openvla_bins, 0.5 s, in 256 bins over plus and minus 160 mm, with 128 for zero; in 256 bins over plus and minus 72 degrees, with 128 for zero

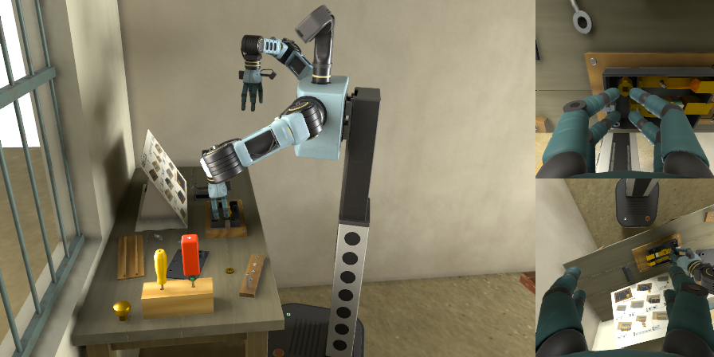R -60 -292 1671, -2 92 40, -22 39 -90, 112, tips 19 -66 131, 19 66 131, -19 66 131, -19 -66 131. L -171 129 1586, 10 90 42, -12 -40 91, 12, tips 19 14 131, 19 -14 131, -19 -14 131, -19 13 131. Base. Camera 830, 2 -92 -40

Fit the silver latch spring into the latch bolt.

128 128 128 128 128 128 255 128 128 128 128 128 128 128 128 128 128 128 128 104 121 88 129 108 119 77 128 137 128 128 119 128 128 120 128 128 137 128 128 128 128
